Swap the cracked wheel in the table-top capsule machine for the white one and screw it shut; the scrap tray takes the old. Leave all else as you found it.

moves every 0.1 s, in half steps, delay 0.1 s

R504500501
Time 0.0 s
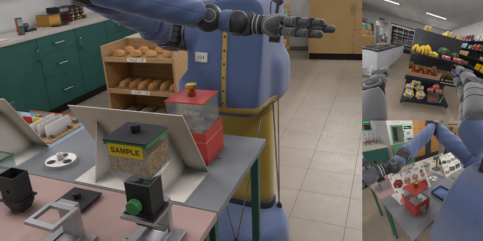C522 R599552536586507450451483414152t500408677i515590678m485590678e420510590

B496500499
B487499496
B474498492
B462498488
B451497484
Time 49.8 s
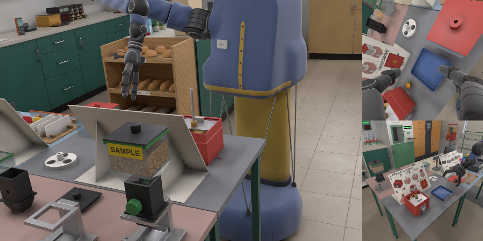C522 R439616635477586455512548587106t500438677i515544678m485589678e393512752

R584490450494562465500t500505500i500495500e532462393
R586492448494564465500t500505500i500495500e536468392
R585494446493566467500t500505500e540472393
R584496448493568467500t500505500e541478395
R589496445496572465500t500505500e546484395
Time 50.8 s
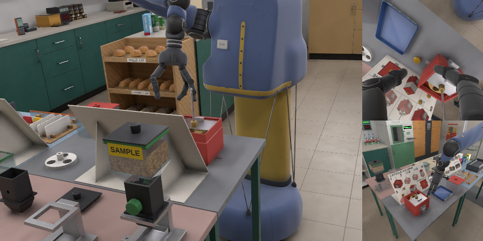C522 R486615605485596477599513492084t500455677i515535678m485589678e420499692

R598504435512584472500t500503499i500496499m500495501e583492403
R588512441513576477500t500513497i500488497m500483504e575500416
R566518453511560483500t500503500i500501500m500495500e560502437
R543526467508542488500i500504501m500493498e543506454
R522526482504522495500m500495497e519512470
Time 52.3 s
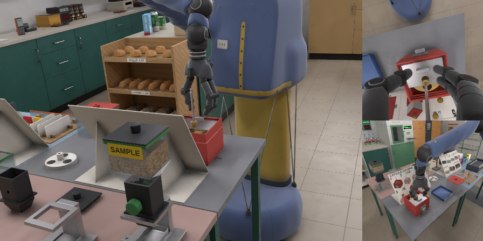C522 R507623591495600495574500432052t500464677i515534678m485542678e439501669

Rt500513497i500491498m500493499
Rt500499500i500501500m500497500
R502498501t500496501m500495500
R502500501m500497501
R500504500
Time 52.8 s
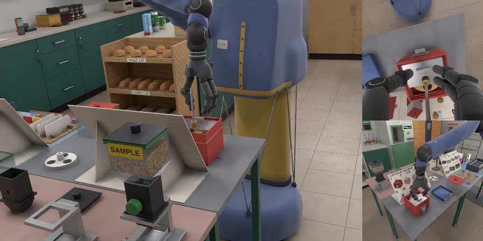C522 R507623591495600495574500432048t500465676i515534678m485536678e439501670

R500508500
R499516498m500499500
R499524496499498502500
R499526496
R499524498t500503500i500497500m500496500
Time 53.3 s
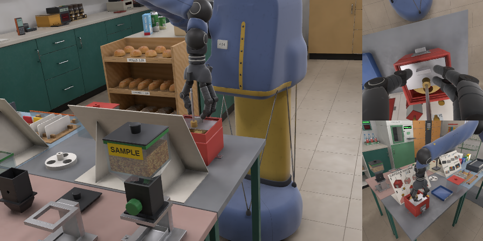C522 R506629590495600495574501433048t500464677i515535678m485535678e439504667

R501514498t500505500i500495500m500494500
Rt500505500m500494500
R504500499t500505500i500495500m500494500
Rt500505500i500495500m500494500
R502500501t500505500i500495500m500494500
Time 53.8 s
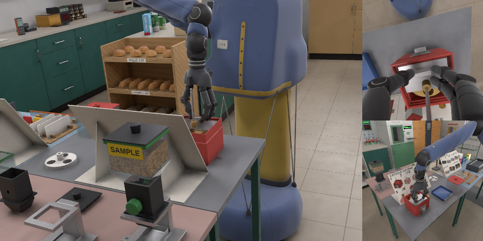C522 R506631589495600495574501433034t500471677i515529678m485527678e439505667

Rt500499500i500501500m500494500
Rm500494500
Rm500494500
Ri500499500m500494500
Ri500499500m500494500
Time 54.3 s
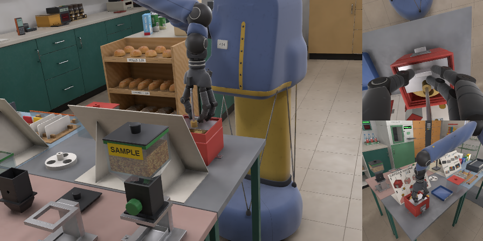C522 R506631589495600495574500433031t500470677i515530678m485518678e438506667

Rm500494500
Rm500494500
Rm500494500
Rm500497500
Rt500505499i500496499m500497498
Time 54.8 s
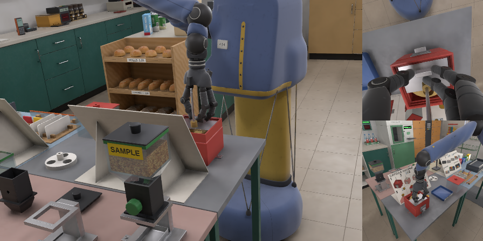C522 R506631589495600495574500433026t500470677i515529678m485509678e438506667

Rt500509497i500493498m500496497
Rt500507498i500494499m500497498
Ri500493498m500498499
Rt500507498i500492498m500497499
Rt500508498i500491498
Rt500509498i500490498m500497499
hold
Rt500510497i500489497m500497499
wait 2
R502494499
R502488499
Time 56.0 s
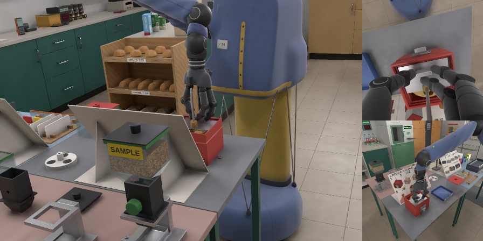C522 R506631590495600495574500433021t500473676i515528678m485505676e438506667

R504478501
R504466501e503482511
R502450501e506472516
R502434501e506466521
R502420501t500512496i500487496m500496498e507460525
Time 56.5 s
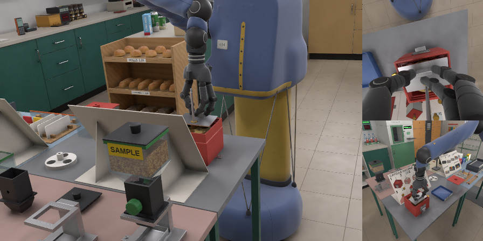C522 R506623589495600495574500433021t500473676i515528678m485505676e440499670

R504414501t500513496i500486496m500495498e511458526
R504410499e513456527
R502410499t500513496i500485496e515456527
R502410499e517456528
R503410503e529442536
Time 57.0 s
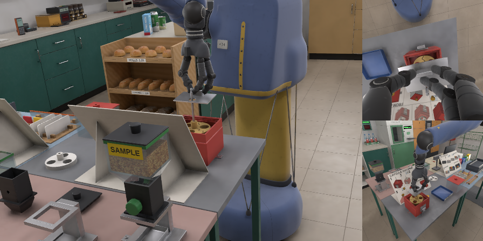C522 R506600589495600495574500433020t500474676i515529678m485504676e443487678

R499418516e531430549
R495434532e513444554
R485462556e479472556
R477494579e451496559
R473528592500500500500e437512557
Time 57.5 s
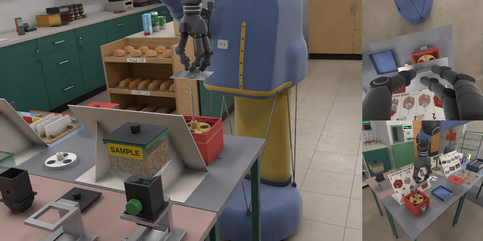C522 R503585598495600494574500433020t500474676i515529678m485504676e442475693

R474556596e431526550
R478580589500500500500e434538533
R484592575e441546516
R487604557e449554495
R489610543500500500500e458560481
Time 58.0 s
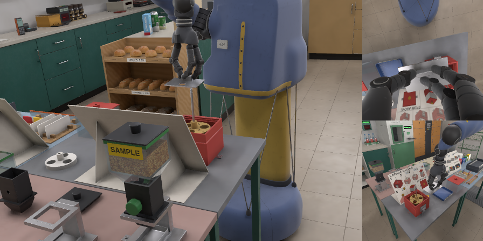C522 R496604621495600493574500433020t500474676i515529678m485504676e427485700

R494616534e463564470
R496618528e470570462
R499616518i500484495m500497499e474574455
R499610512498500501500e478574454
R502600507e484570456
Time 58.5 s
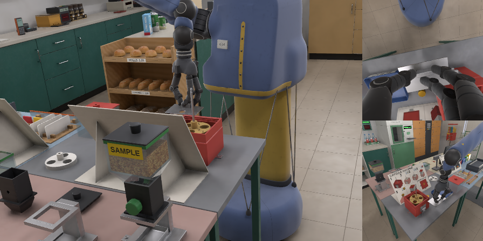C522 R494635627495600494574500433020t500474676i515529678m485504676e420502689

R503588505
R501572502e480574469
R502556501e480566477
R502540501
R504524501
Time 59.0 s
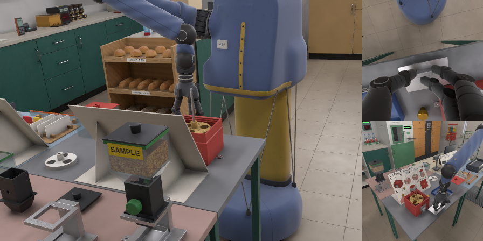C522 R494656628494600493574499433020t500474676i515529678m485504676e417518681

R504512501
R502506501
hold
R502502501
hold
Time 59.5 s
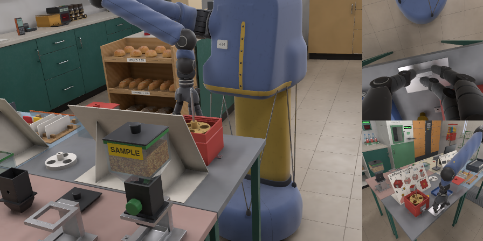C522 R494658628494600492574499433019t500474676i515528678m485504676e417520680

hold
R502498501
hold
hold
hold
R502498501
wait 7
R502500501t500510497i500487497m500499500
R502502501500502500500t500504499i500495499
R502504501t500499500i500501500m500501500
Rt500498500i500502500m500502500
Rt500497500i500503500m500504500
R504498501t500496500i500504500m500505500
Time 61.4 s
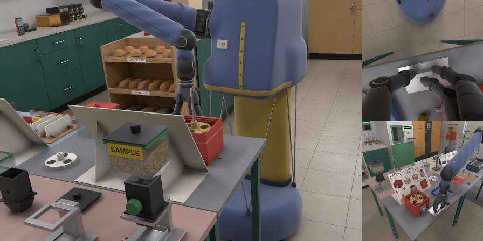C522 R494659628494600492574499432023t500472676i515530678m485505676e416520680

R504494501t500489500i500512500m500523501
R502486501i500514500m500527501
R502470501499498502500t500495500i500506500m500525501
R502452499498498501500t500504500i500494500m500507501
R507434492487496502500t500504500i500488500m500498501e498456535
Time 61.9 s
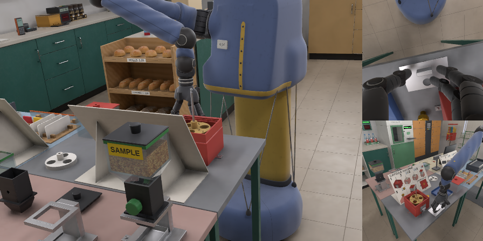C522 R494655628494599492574499433053t500462676i515542678m485533677e417516683

R509424484476492503500t500504500i500489500m500496500e498450543
R510420474467486507500t500504500i500495500m500498500
R514420460462482510500t500502500i500499500m500498500
R516424446464478510500t500507499i500496499m500494499
R519426435471478512500t500502500i500498500m500499500e511468514
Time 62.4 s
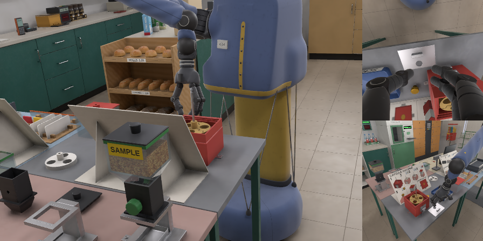C522 R496635621491594466582487444039t500468676i515531678m485529678e417504692

R522428425481478513500t500506499i500494499m500496499e521466500
R525432422490478512500t500498501i500501501m500503501e527468493
R522442419501478511500e530476484
R520456418509480511500e534484468
R519482420514482508500i500501500m500501500e536500454
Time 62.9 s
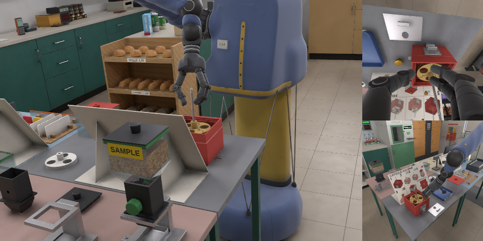C522 R501618600490589456592492463036t500470677i515529678m485529678e427496688

R517508430517484507500e537512446
R508528450513488506500
R502532465509494505500
R499526481504498501500
R501518490
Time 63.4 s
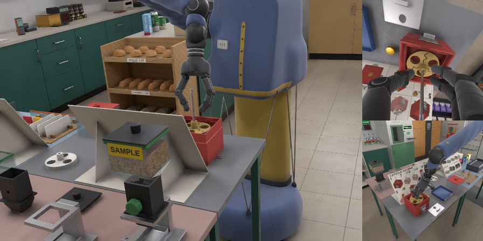C522 R503623586490594466596501472037t500469677i515529678m485529678e433500676

hold
hold
hold
hold
R501504496
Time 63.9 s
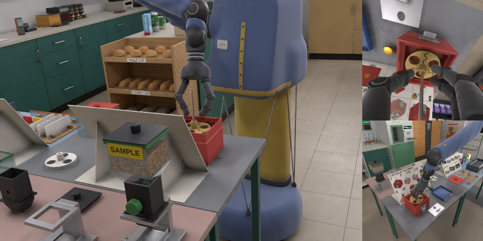C522 R503624585490594466596500473037t500469677i515529678m485529678e433501676

R500510494
R497518489
R496522486498498501500
R496524486e497518489
R497520489t500505500i500495500m500496500
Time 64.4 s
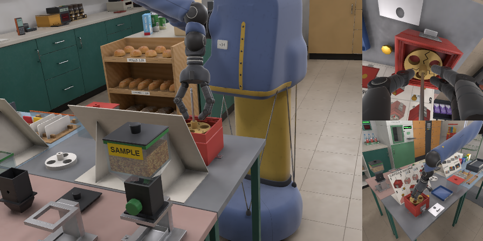C522 R502629582490593465596500474037t500469677i515529678m485529678e433504673

R500512492m500495500
R503504497t500506500i500495500m500495500
R502500499500500500500t500505500i500494500m500495500
Rt500505500i500495500m500495500
Rt500505500i500494500m500495500
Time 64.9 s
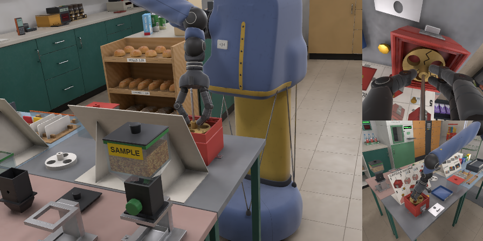C522 R501632581490593465596500473023t500477677i515522678m485523678e433506672

Rt500505500i500494500m500495500
Rt500505500i500494500m500495500
Rt500500499i500499500m500495500
Rt500504498i500497498m500498499
Rt500509496i500494497m500495497
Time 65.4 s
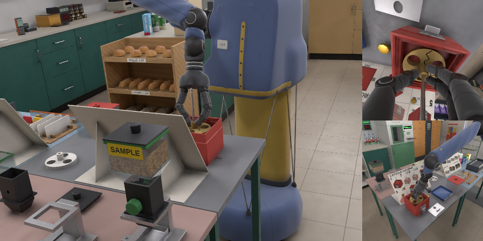C522 R501632581490593465596500473015t500480677i515517679m485518679e433506672

Rt500514495i500491497m500492497
Rt500514495i500491497m500491497
Rm500491497
R504498499
hold
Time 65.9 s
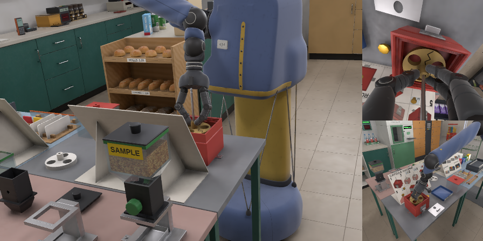C522 R501632581490593465596500473011t500482676i515516678m485517678e433506672

R504494501
R504488501
R504478499
R504466499
R504450499
R504436501e503466524
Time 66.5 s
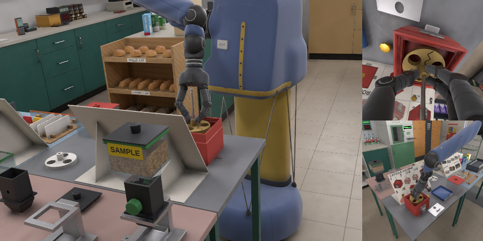C522 R501627581490593465596500473011t500482676i515516678m485517678e433502674

R504424501e506458529
R504412499e507456531
R504406499e509456534
R504402499e511456534
R504404499e511458533
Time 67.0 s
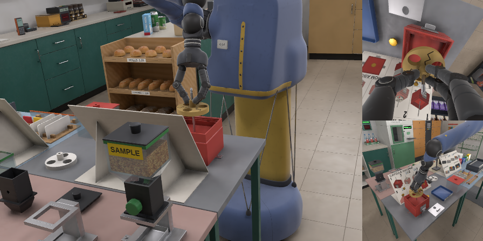C522 R501606581490593465596500473011t500482676i515515678m485517678e435490683

R504406499e511460533
R500410500e509462532
R492418506500502500500e504468535
R477440516500504500500t500509496i500493497
R460464528500506500500t500508497i500494498m500493497
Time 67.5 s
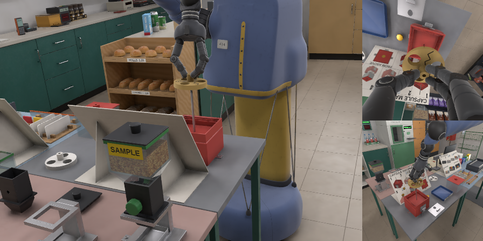C522 R500584582490593465596500473011t500483676i515516678m485517678e437481693

R441496543500506500500t500509496i500493497m500492496
R428522554502508501500t500511496i500492497m500491496e445518553
R420542558502510501500i500491497m500490497e440526553
R420550558500510500500m500490497e439532553
R420554558500510500500e439538553
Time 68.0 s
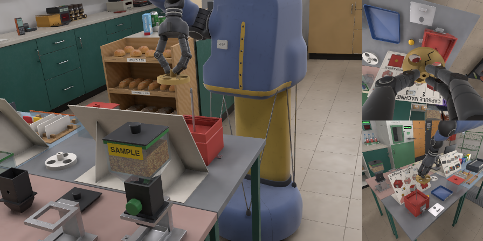C522 R482588594488593466594500466011t500483676i515516678m485518678e423485707

R423554556502510501500e441540551
R423556556502510501500e443544552
R421558556500510500500e444546556
R420562558499510502500e445548559
R422562558499510502500e448552557
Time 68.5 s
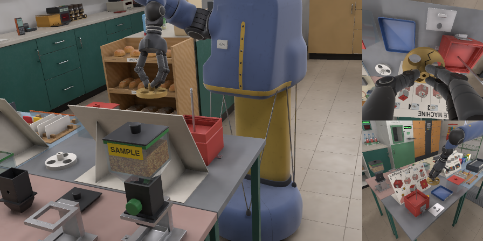C522 R460604609485593467591499458011t500483676i515515678m485517678e408496722

R425564555502510501500e450554556
R428568552502510501500e454554551
R439570543500510500500e461554541
R452572534499508502500e464554529
R470572524499506502500e471552512
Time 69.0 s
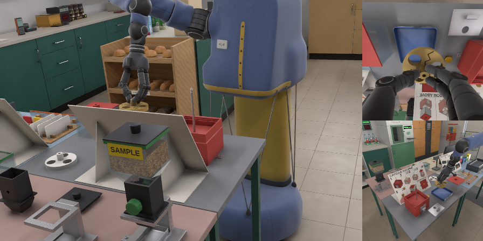C522 R440622622483593469587499450011t500483676i515515678m485517678e396510734

R483562514e479544502
R494544507e486532498
R501526502
hold
R504500501
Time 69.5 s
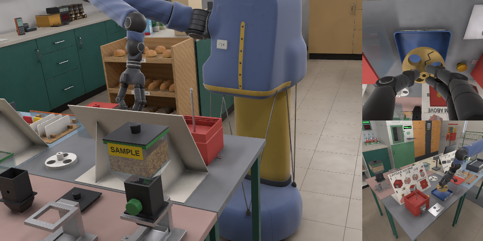C522 R437636625482593469586500448011t500483676i515515678m485517678e394516733

R502496501
hold
R502498501
R500506500503500497500
R498516499504500495500
R495532496505500491500
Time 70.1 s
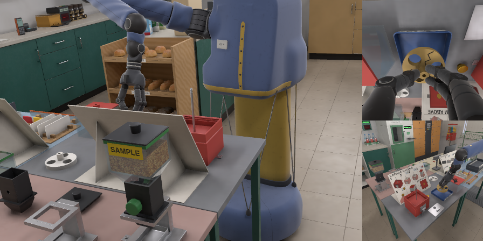C522 R436637625483594470586499448011t500483676i515515678m485517678e393518733

R494546498505500489500
R494552498502500492500e485540500
R498550499501500496500e488532497
R502538501501500498500
R504526501
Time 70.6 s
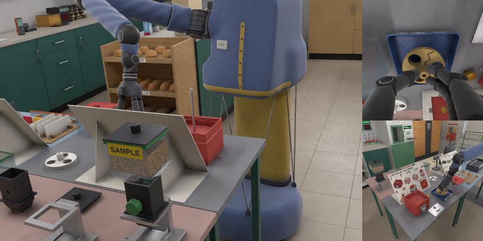C522 R435650624489596473585495448011t500483676i515515678m485517678e390526731

R502514501
R502506501
R502500501
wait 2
Rt500505498i500496498m500495498
Rt500499500i500499500m500499500
Rt500498500i500502500m500501500
Rt500497500i500503500m500503500
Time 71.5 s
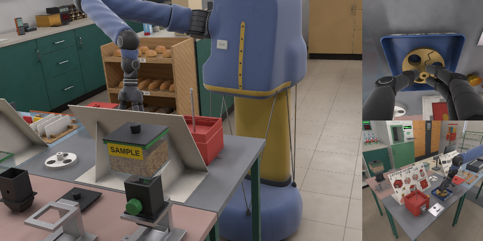C522 R435653624489596473585495448013t500481676i515516678m485518678e390528731

R502494501t500497500i500504500m500504500
R502486501t500493500i500509500m500508500
R502470501t500489500i500513500m500512500
R499454498497500503500t500496500i500504500m500502500
R488442490489502509500t500495500i500505500m500503500e503476524
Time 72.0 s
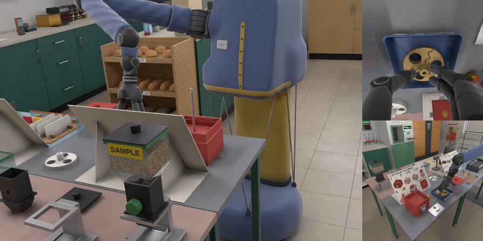C522 R434648624489595472585495448034t500472676i515528678m485529678e390526733

R476442482480506517500i500502500e503476526
R455452470472508525500e500490523
R435464458467510528500e494508521
R419476449468512524500e488524519
R408486444473512519500e485534516
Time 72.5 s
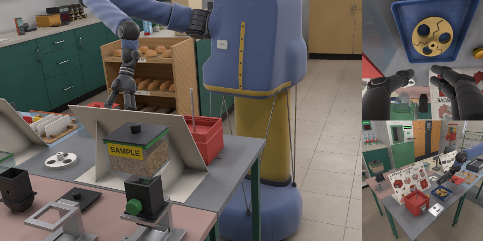C522 R420637615469582453582498443038t500469676i515529678m485530678e390523738

R398490436483510509500e487534509
R395494433493510502500e490528497
R395496431507510492500e500516473
R398504430519512485500e508510446
R403514434527512481500e516508419
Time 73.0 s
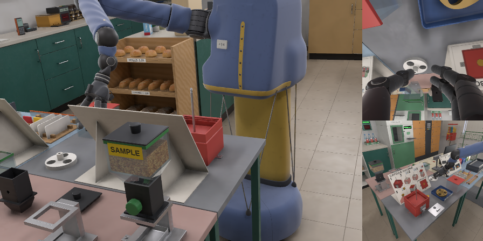C522 R392637597466583456576497435038t500469676i515529678m485530678e389528732

R417526442531510480500e523510400
R442532458523506484500
R463532470515504490500
R481526486507504496500
R492516491
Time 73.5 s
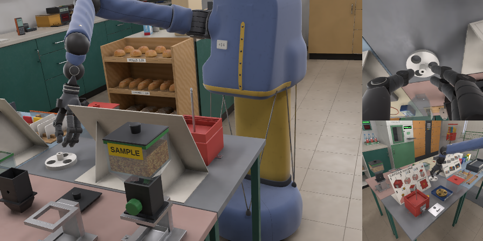C522 R378645587476594474572499430038t500469676i515529678m485530678e394531714

hold
hold
hold
R502498501
hold
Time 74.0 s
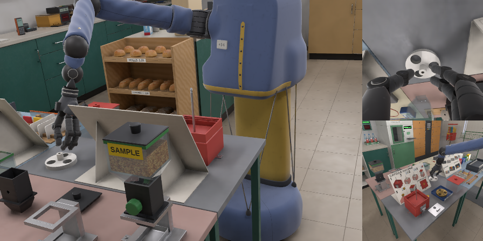C522 R377647587475593474571500430038t500469676i515529678m485530678e394532713

R501502498
R497508495
R492516491501498502500
R489522488
R491522489
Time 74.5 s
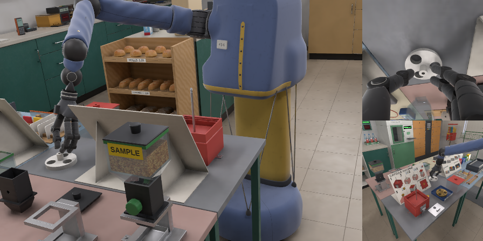C522 R375650585475593475572501431038t500469676i515529678m485530678e394534710

R494522492t500504500i500496500m500496500
R495512494t500505500i500495500m500495500
R499504496t500505500i500495500m500495500
Rt500505500i500495500m500495500e502502494
R502498499t500505500i500495500m500495500
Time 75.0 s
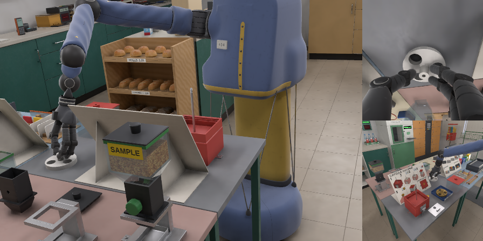C522 R374654583475593475572501431026t500475676i515524678m485524678e394537709

Rt500505500i500495500m500495500
Rt500505500i500495500m500495500
Rt500505500i500495500m500495500
Rt500499500i500495500m500495500
Rt500502499i500498499m500498499
Rt500508497i500495498m500495498
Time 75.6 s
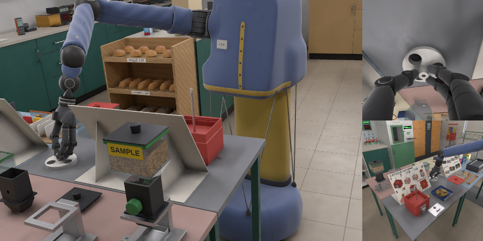C522 R374654583475593475572501431016t500479677i515517679m485518679e394536708

Rt500514495i500493497m500493497
Rt500513495i500492497m500491497
Rt500512495i500491496m500490496
Ri500491497
hold
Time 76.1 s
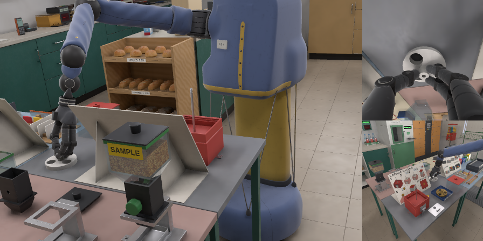C522 R374654583475593475572501431012t500482676i515516677m485517678e394536708

hold
hold
R504494501
hold
hold
hold
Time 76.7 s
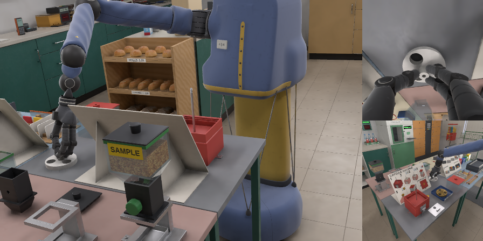C522 R374654583475593475572501431012t500482676i515516678m485517678e394536708

R502492501
R502482501
R504464501
R506444502
R512420508500496500500e506464516
R521402513500494500500e508450523
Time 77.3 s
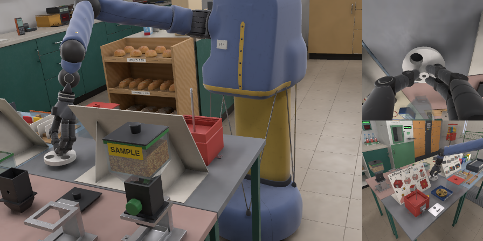C522 R374646584475593474572500431011t500482676i515516678m485517678e395531711

R535396517500492500500e509448528
R551396519502488499500e509450528
R563404521502486499500e511450526
R574410518502486499500
R585416517502486499500
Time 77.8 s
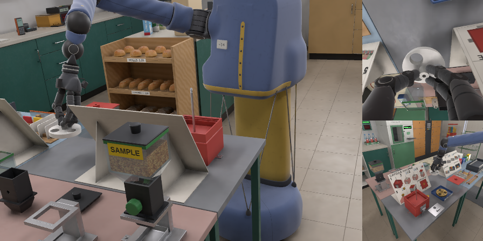C522 R386621589478593472579500438011t500482676i515516678m485517678e397516720

R592422513502486499500
R595430511502486499500
R602434507502486499500e520460502
R605440506502486499500e522460496
R609442505501486498500e523464494
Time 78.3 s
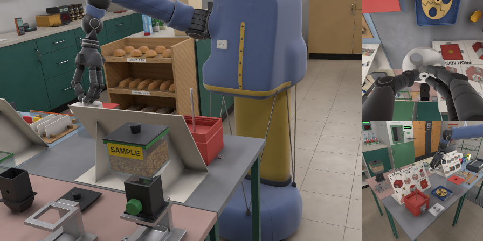C522 R410602592481594470586501449011t500482676i515516678m485517678e402504722

R612444504501486498500e524468490
R615448500501486498500e525470485
R617452499502484499500e527468479
R615456499501484498500t500511496i500493497m500489496e528470477
R616460497501486498500e529472473
